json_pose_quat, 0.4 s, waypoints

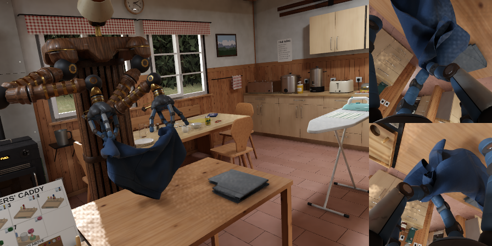R 560 -200 1195, 35 0 -94, 17 98 6, 2, tips 0 -7 177, 115 0 177, -1 15 177, -116 0 177. L 562 141 1188, 45 -1 -89, -89 -8 -44, 0, tips 0 2 178, 115 0 177, 1 -16 176, -116 0 177. Base. Camera 1796 -564 1481, -82 53 -20, 56 82 -10
{"right": {"position": [0.560, -0.200, 1.195], "rotation": [0.179, 0.088, 0.980, 0.015], "gripper": 0.002, "thumb": [0.000, -0.007, 0.177], "index": [0.115, 0.000, 0.177], "middle": [-0.001, 0.015, 0.177], "ring": [-0.116, 0.000, 0.177]}, "left": {"position": [0.562, 0.141, 1.188], "rotation": [0.153, -0.716, 0.659, -0.171], "gripper": 0.000, "thumb": [0.000, 0.002, 0.178], "index": [0.115, 0.000, 0.177], "middle": [0.001, -0.016, 0.176], "ring": [-0.116, 0.000, 0.177]}, "base": [0.000, 0.000, 0.000]}

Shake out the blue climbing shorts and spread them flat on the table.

{"right": {"position": [0.534, -0.200, 1.146], "rotation": [0.122, 0.089, 0.989, 0.012], "gripper": 0.000, "thumb": [0.000, 0.021, 0.155], "index": [0.116, 0.000, 0.177], "middle": [0.000, -0.026, 0.143], "ring": [-0.116, 0.000, 0.176]}, "left": {"position": [0.535, 0.141, 1.139], "rotation": [0.120, -0.726, 0.664, -0.132], "thumb": [0.000, -0.028, 0.153], "middle": [0.000, 0.023, 0.145]}}
